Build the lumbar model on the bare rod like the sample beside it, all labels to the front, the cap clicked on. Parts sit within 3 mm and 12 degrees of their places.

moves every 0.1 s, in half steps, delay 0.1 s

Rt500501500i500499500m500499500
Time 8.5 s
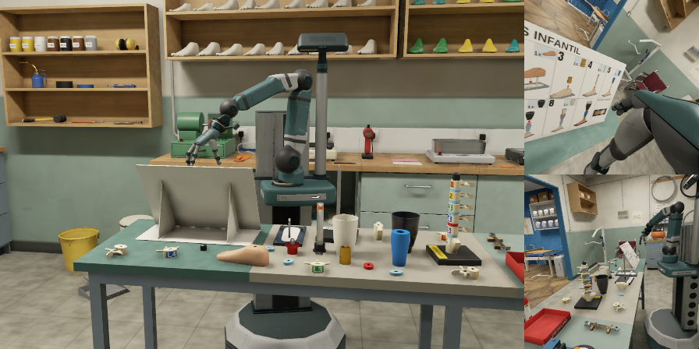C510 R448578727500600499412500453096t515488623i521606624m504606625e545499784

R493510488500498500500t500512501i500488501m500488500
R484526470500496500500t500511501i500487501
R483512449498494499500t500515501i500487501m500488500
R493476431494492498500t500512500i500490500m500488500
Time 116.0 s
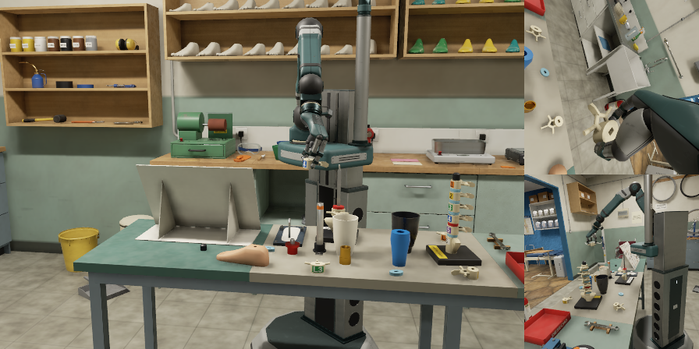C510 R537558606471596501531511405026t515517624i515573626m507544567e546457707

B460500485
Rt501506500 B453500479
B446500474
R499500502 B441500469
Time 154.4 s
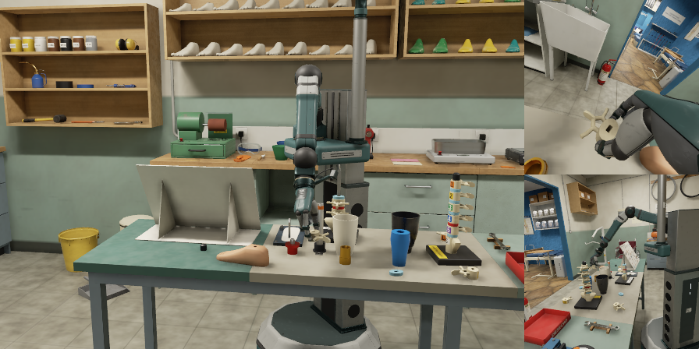C510 R540606606527596496452509413024t516520624i515574625m506544567e544490700

R474400553502506499500
R476400554502506501500
R474400555502506501500
R474400553502506501500
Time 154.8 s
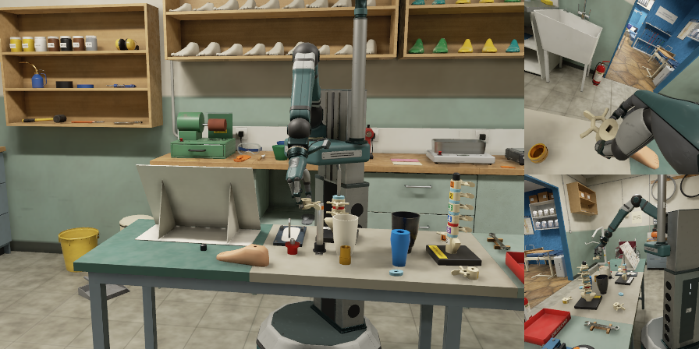C510 R535587616527596495449510415024t516520624i515574625m506544567e543476710

R474400553502506501500
R475406551502506501500
R480420542502506501500
R484438533
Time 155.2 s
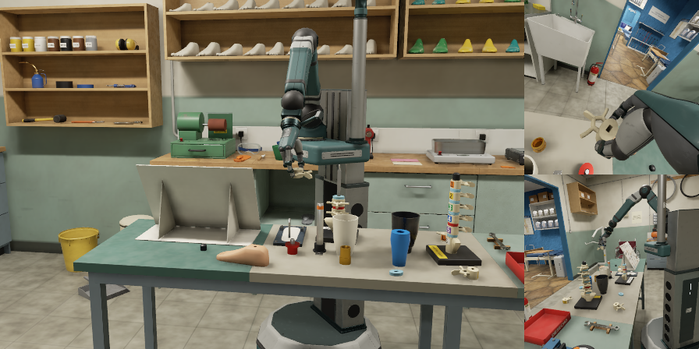C510 R529566628527596493445510417024t516520624i515574625m506544567e544462727

R491466518502502501500
R496488505
hold
Rt499505499m500500499
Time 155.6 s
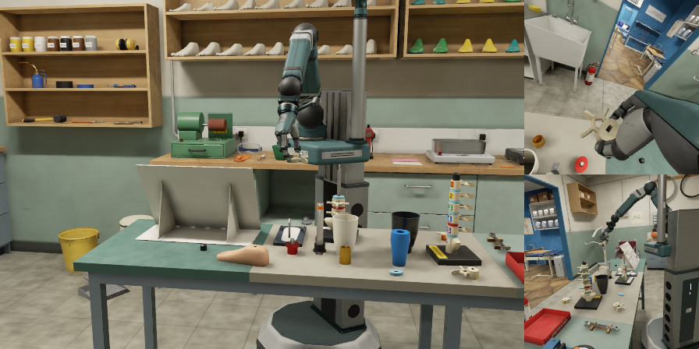C510 R527557632526596494443510418024t516520624i515574625m506544567e544458734

B499500499
B494500491
B483500477
R501498502500502500500 B471501461
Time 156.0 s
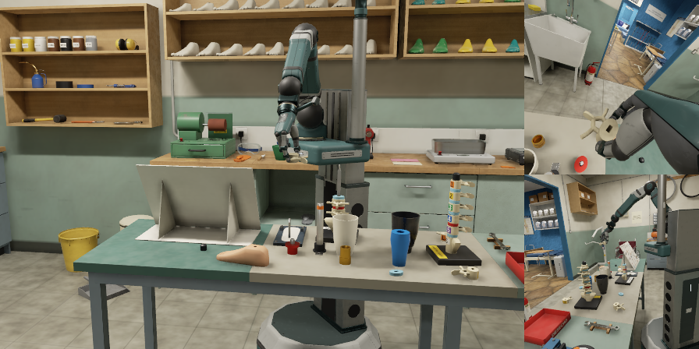C510 R526557633526596494443510419024t515520624i515574625m506544566e545458735

B461502448
R501498502 B454502439
B450503434
R500500500 B449503431
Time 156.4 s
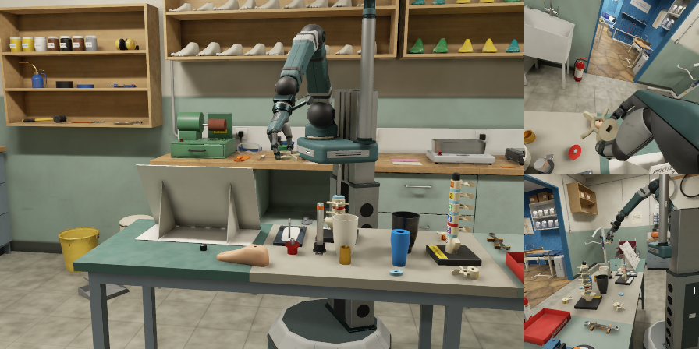C510 R520557648525596489429511430024t515520624i515574625m506544566e557458746

B451503435
B456503442
B464502452
B475501467
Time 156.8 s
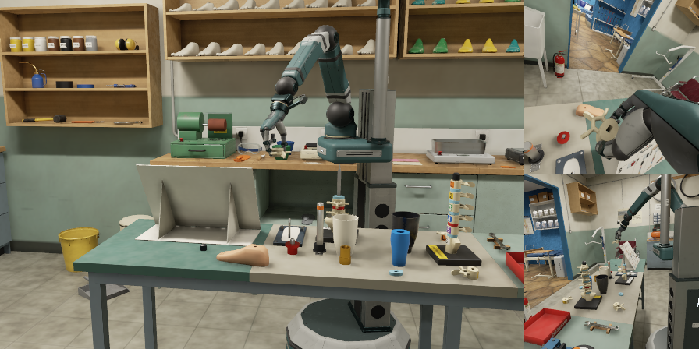C510 R515557666522596484417510446024t515520624i515574625m506544566e570458755

R498502499500500500500 B487501483
R499502498 B493501494
Rt501505500 B489501496
B477501493
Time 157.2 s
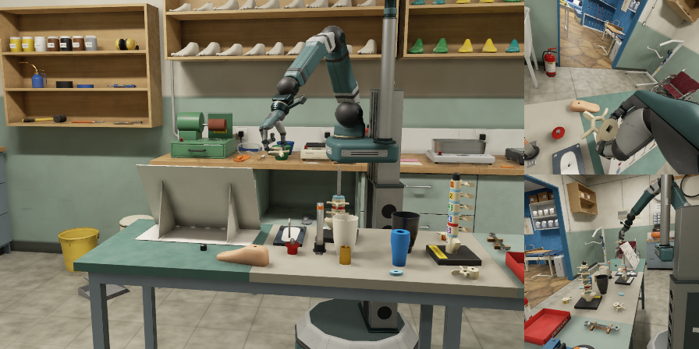C510 R515558670522596483414511450024t515520624i515574625m506544566e574458756

B464501490
B453501488
B445501486
B440501484
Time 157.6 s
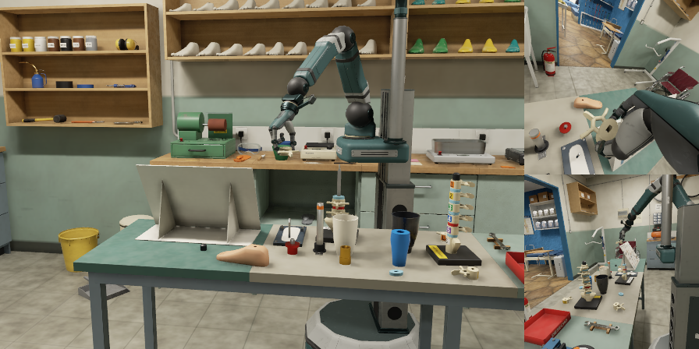C510 R526557672521596482413511452024t515520624i515574625m506544566e586458756

R502498501 B437501482
B438501481
B441501482
B447501484
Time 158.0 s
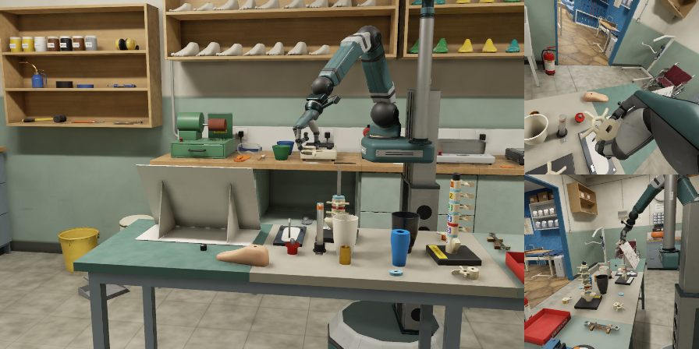C510 R549557676520596481410510458024t515520625i515574625m506544566e617458756

B455501486
B465501490
B476500494
B489500498
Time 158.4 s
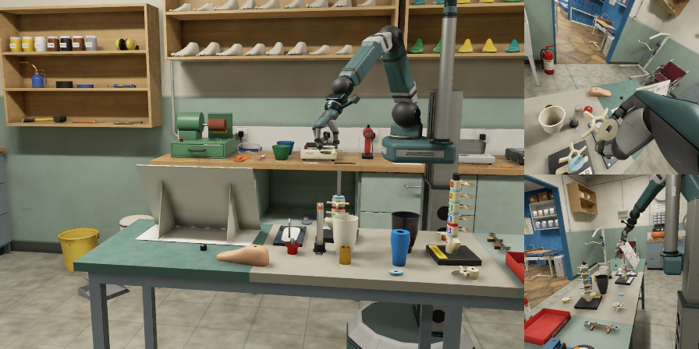C510 R562557678519596480408510461024t515520625i515574625m506544566e630458755

hold
hold
hold
hold
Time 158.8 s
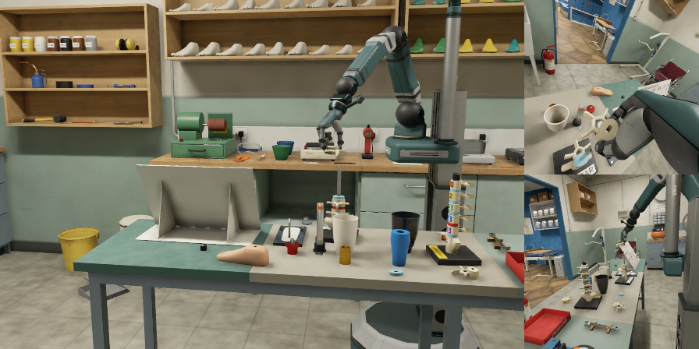C510 R564557678519596480408511461024t515520625i515574625m506544566e633458755

hold
hold
hold
hold
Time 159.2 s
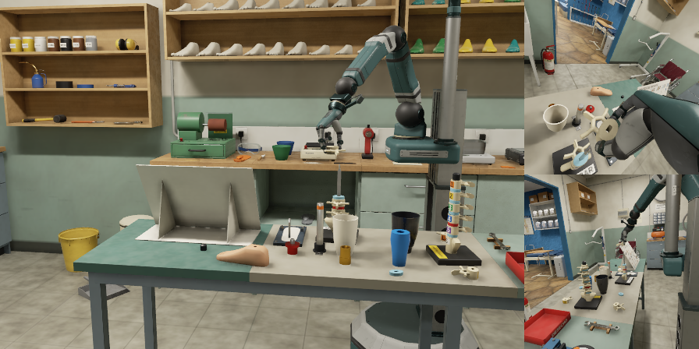C510 R564557678519596480408511462024t515520625i515574625m506544566e633458755

R501520502
R501538504
R499528504
hold
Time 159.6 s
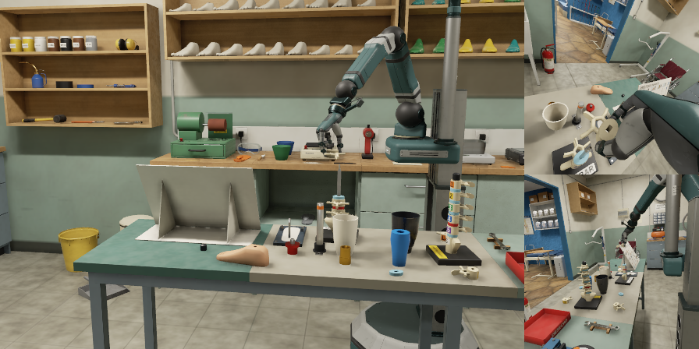C510 R564562678519596480408511462024t515520625i515574625m506544566e631459754

hold
hold
R500500500
hold
hold
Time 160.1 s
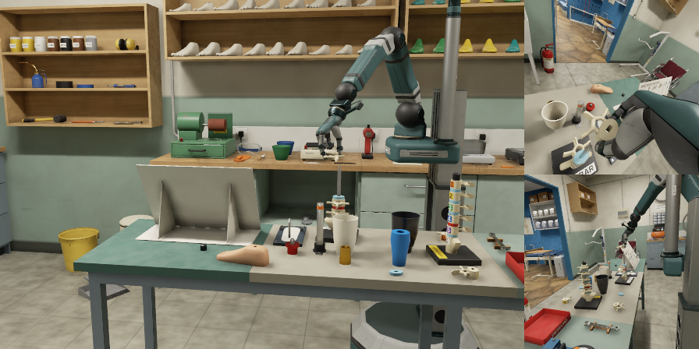C510 R564563679519596480408510462024t515520625i515574625m506544566e631459754

R521502500496504499500
R537506500493508496500
R535512502493506496500
R521518500496504499500
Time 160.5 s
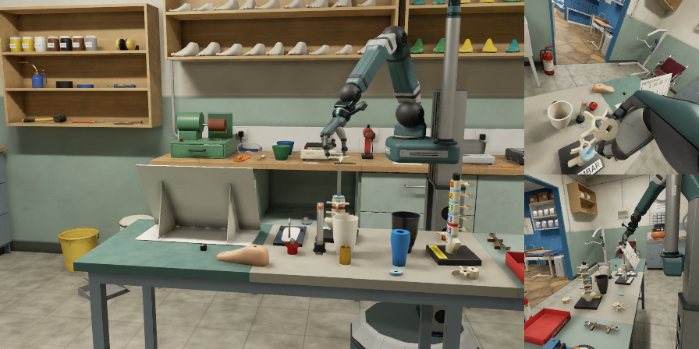C510 R569564679520595476407511465024t515520625i515574625m506544566e633458754

R509522498
R502522501498502499500
R501518502492510498500
R501512504485520496500
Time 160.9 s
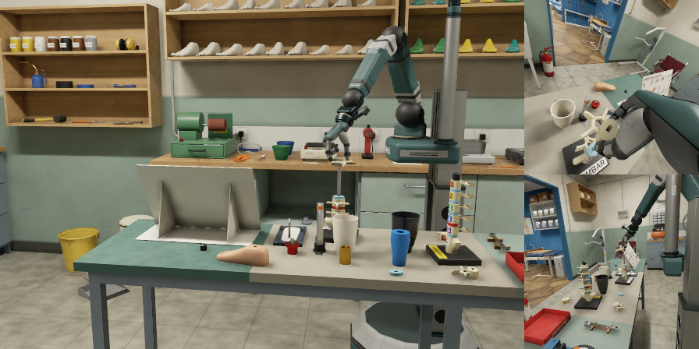C510 R571568678520594473406511467024t515520625i515574625m506544566e633459753

R502508507475530493500
R502504507467538493500
R502504507460538495500
R502504509455536496500
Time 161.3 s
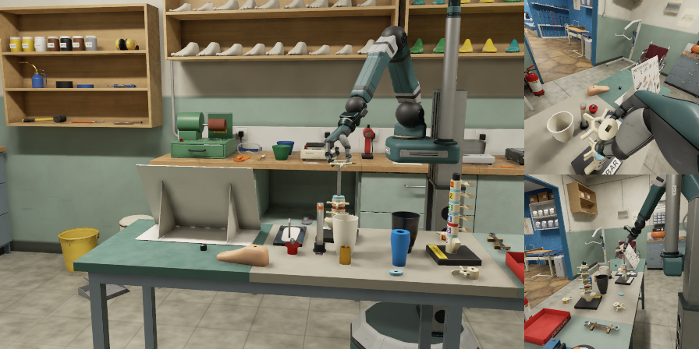C510 R571570679514583446401510490024t515520625i515574625m506544566e633459754

R504506509452532499500
R504506507454526501500
R503506505460520501500
R501506502470514502500
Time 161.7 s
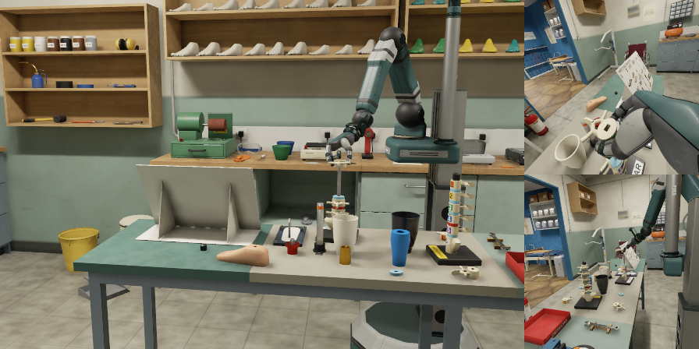C510 R571570679502563422401511506024t515520625i515574625m506544566e631460753

R500506500496502501500
R499506498519492499500i501496499m500500501
R499516498519492499500
R500532500
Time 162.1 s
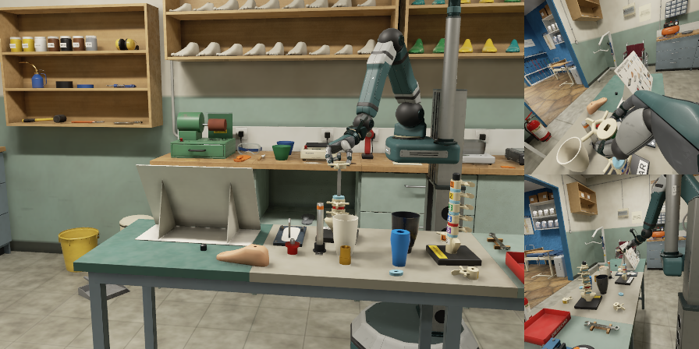C510 R571572679502564423401511506023t515520625i515573625m506544567e629461751

R500558500t500504499i500496500m500500501
R500578500
R499582502
R499574502
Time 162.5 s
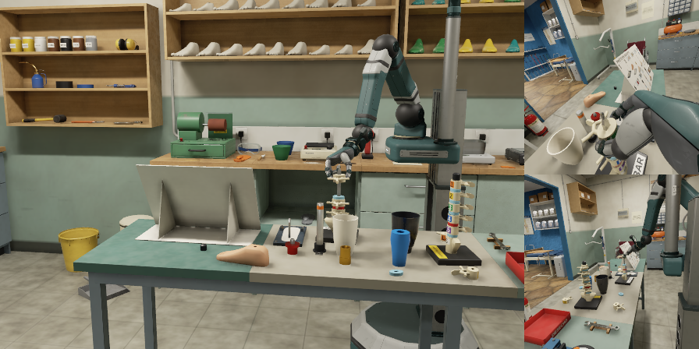C510 R571585679503564423401511505023t515520624i515574625m506544568e623468744

R501552502
R501532502
R501514502
R499504502
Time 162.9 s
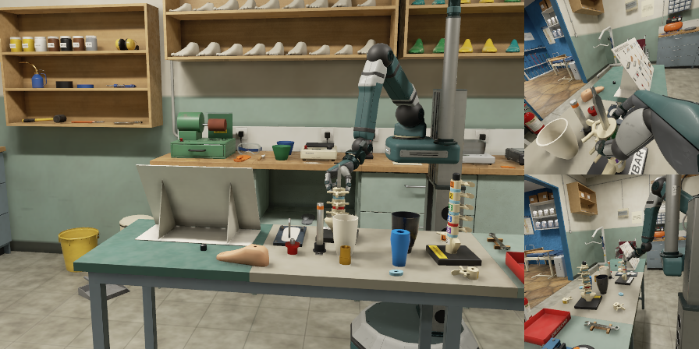C510 R571595679503564423401510505023t515520624i515574626m506544568e617476738

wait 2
Rt500503500
Rt500501500i500499500
Rt500499500i500501500
Rt500497500i500504500
Rt500495500i500505500
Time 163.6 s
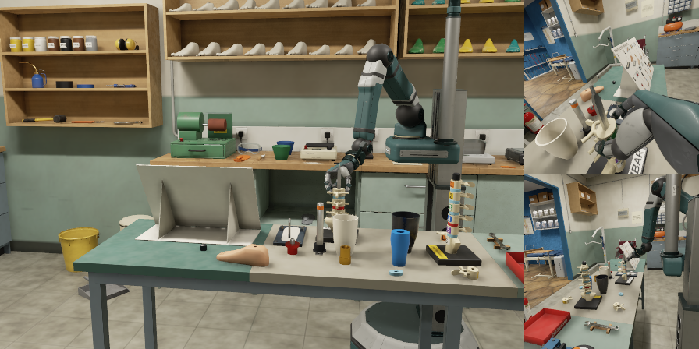C510 R571596679502564423401510506026t515519624i515575626m506544568e616477738

Rt500491500i500509500m500500503
Rt500493500i500507500m500500505
Ri500504500m500500505
Rm500500504
